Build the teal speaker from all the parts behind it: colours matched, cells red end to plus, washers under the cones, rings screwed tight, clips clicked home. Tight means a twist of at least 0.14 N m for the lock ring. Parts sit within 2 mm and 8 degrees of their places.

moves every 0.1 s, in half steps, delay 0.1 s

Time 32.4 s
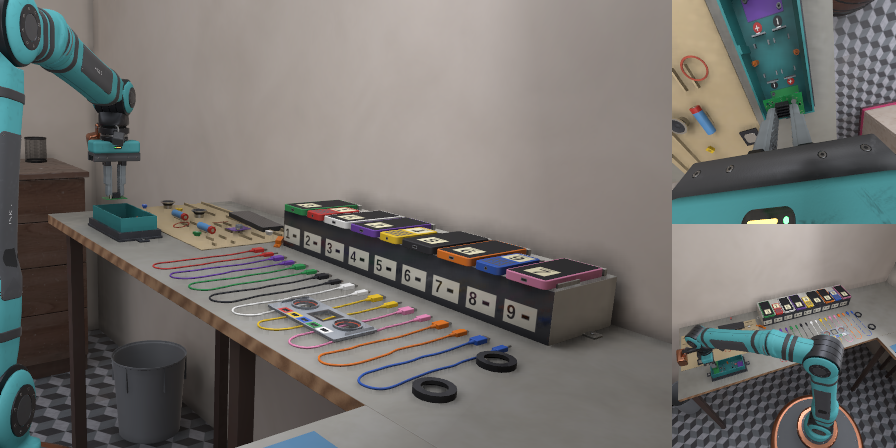C512 R373571654500600500420500440018

hold
hold
hold
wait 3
R498510499
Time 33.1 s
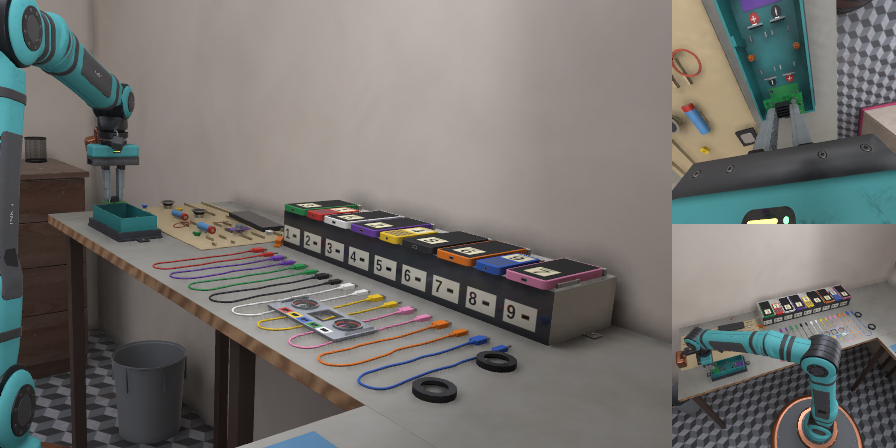C512 R372574656499600500421500439018

R498526499
R498546499
R498556496499498497500
R498548496
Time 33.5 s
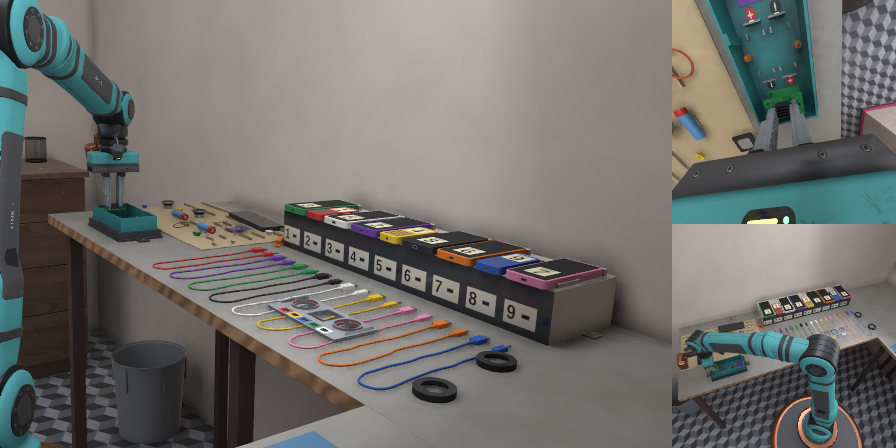C512 R372578656499600500421500439018

R498534496
hold
R498504499
hold
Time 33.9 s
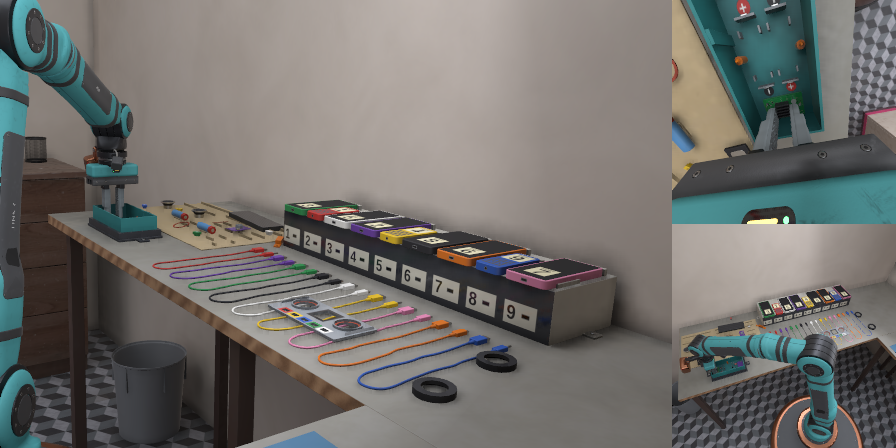C512 R372585656501600500421500438018

hold
R500500500502500501510
R501500498502500501505
R499498497
hold
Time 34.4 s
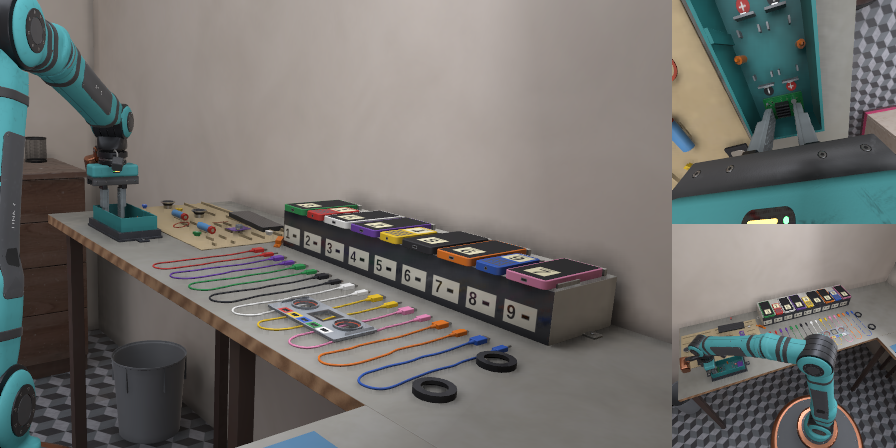C512 R372585656500600500421500438023

hold
hold
R498484499
R501466498
R508436498
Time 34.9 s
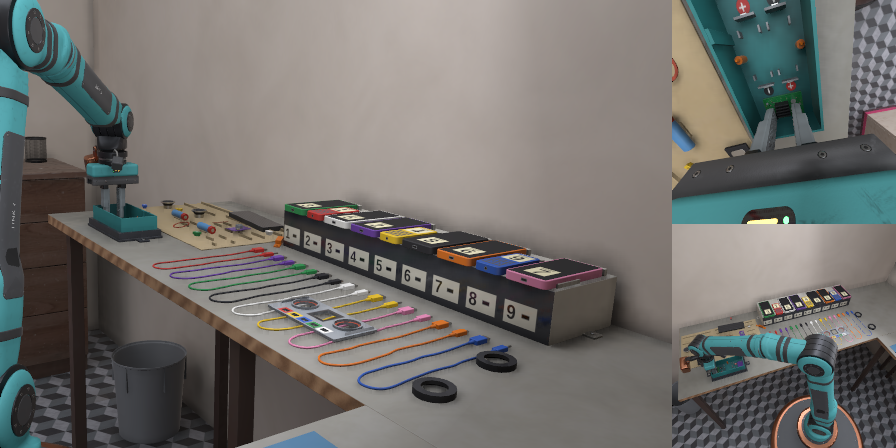C512 R372584656500600500421500438023

R524418496
R558428495500498500500
R594454495
R623484494498496499500
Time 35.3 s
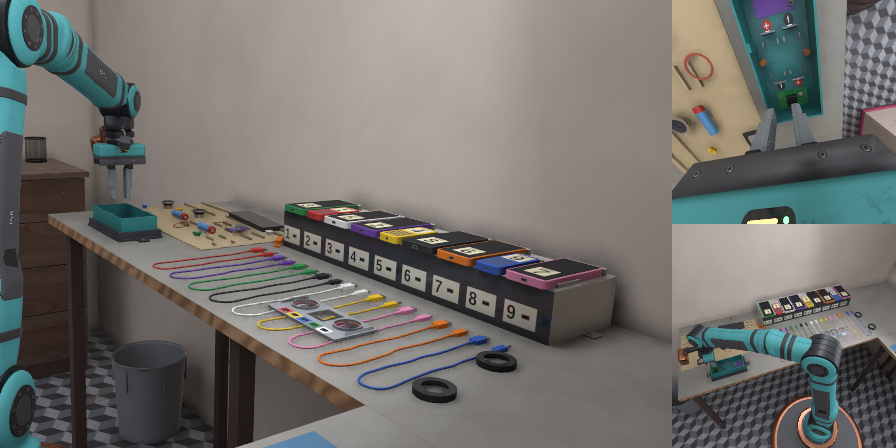C512 R376573656500600501422500438023

R638498494
R643506493498496499500
R647506491500496500500
R646508492501496498500
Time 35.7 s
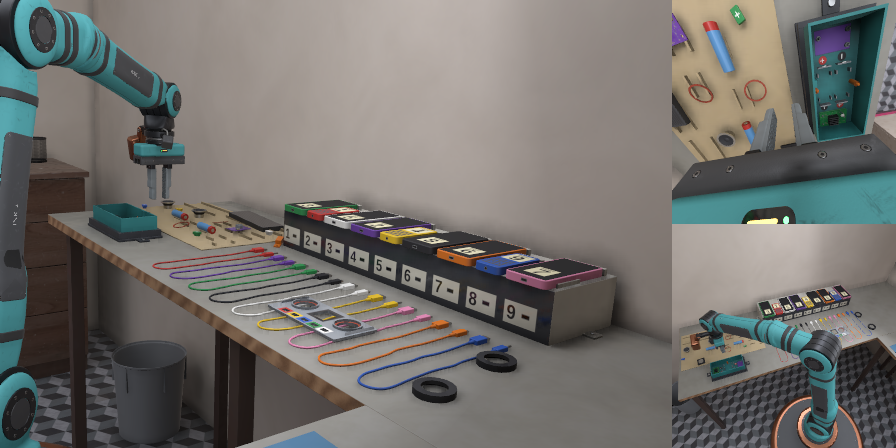C512 R403572655500600500423500436023

R646506492501496498500
R644506491499496497500
R641508492499496497500
R626508494499496497500
